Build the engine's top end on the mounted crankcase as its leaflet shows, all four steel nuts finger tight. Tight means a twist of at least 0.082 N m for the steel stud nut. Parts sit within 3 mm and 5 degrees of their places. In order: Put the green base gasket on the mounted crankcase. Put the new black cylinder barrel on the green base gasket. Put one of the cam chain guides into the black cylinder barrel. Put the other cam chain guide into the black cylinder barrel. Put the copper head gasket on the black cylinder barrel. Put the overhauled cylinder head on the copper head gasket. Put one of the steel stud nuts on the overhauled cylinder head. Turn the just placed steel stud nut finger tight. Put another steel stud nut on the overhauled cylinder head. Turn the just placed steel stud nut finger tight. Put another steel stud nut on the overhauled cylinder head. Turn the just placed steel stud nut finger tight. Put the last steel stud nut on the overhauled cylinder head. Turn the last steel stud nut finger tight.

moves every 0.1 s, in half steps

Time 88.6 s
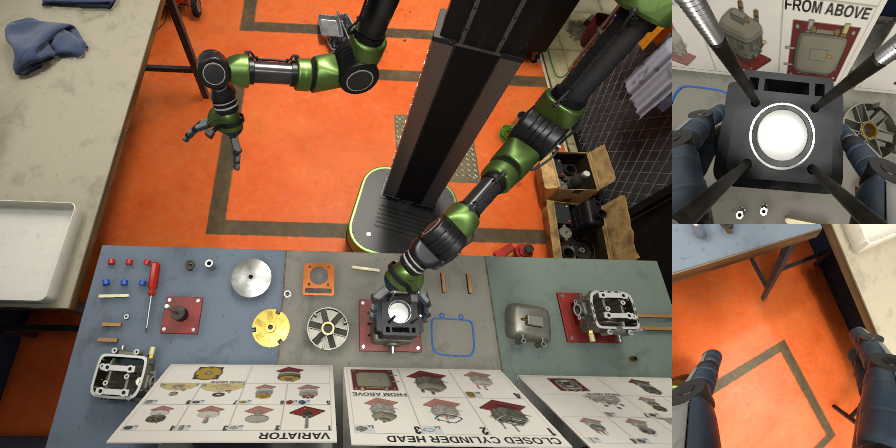C566 R427723404453586479416464540126t500425646i512574647m488574647e523679439 L550736296500583444400500501108t500562646i512437647m488437647e627676388

L500502500
hold
hold
L502492501500500500500
hold
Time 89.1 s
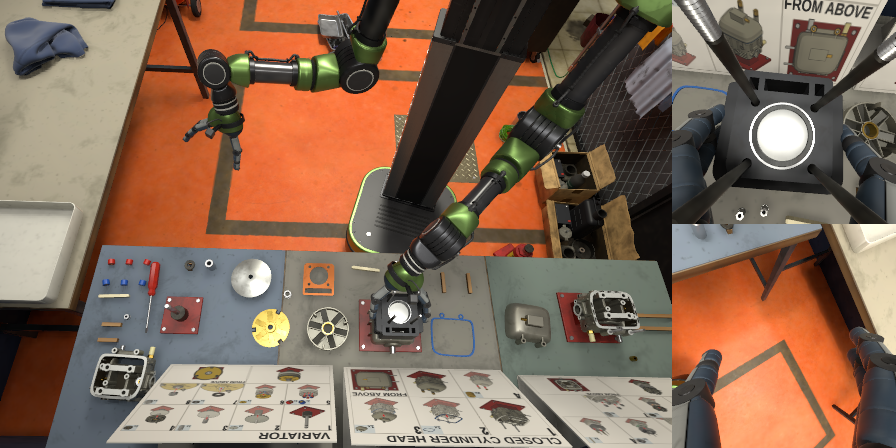C566 R427723404453586479416464540126t500425646i512574647m488574647e523679439 L550736296500582443400501501108t500562646i512437647m488437647e627676388

hold
hold
L502492504500500500500
R503498503
hold
